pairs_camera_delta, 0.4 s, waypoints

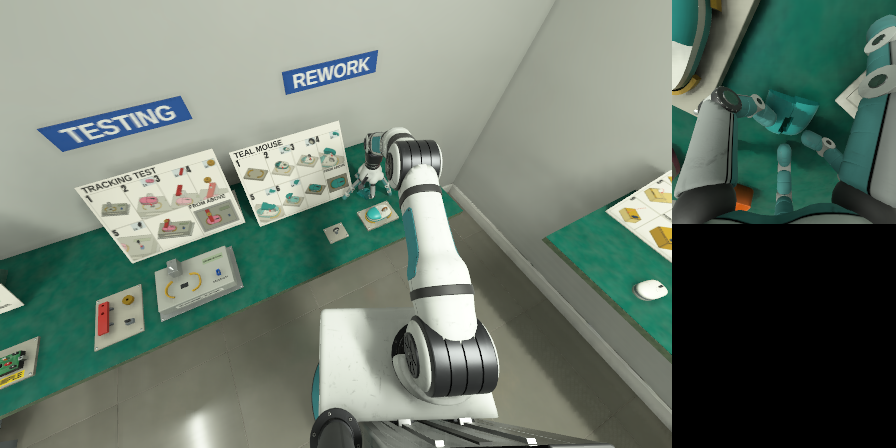R 141 -147 1122, 0 55 83, -14 -83 55, 41, tips 0 -27 131, 110 -36 131, 18 23 135, -17 24 134, -90 -29 145. Base. Camera 870, 0 -55 -84

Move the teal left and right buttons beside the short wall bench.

position x=+0 y=+2 z=+3 rotation rx=+0.6 ry=+0.1 rz=+0.1 grip=+5 thumb thumb_x=+0 thumb_y=-4 thumb_z=+1 index index_x=-1 index_y=+0 index_z=+0 middle middle_x=+2 middle_y=+3 middle_z=+0 ring ring_x=-2 ring_y=+3 ring_z=+0 little little_x=+0 little_y=+1 little_z=-1 | base forward=+0 left=+0 turn_left=+0.0
